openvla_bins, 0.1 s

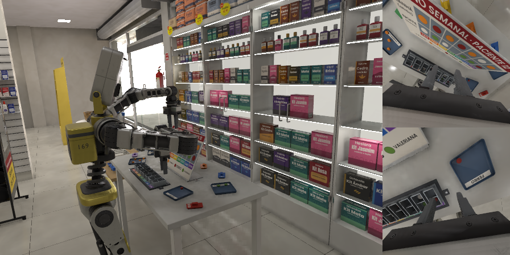R -142 221 1361, 5 98 20, 33 18 -93, 50. L -109 -9 1570, 5 98 20, 76 9 -65, 40. Base. Camera 589, -5 -98 -20

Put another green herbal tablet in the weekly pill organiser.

128 128 128 128 128 128 116 128 128 128 128 128 128 93 128 128 130
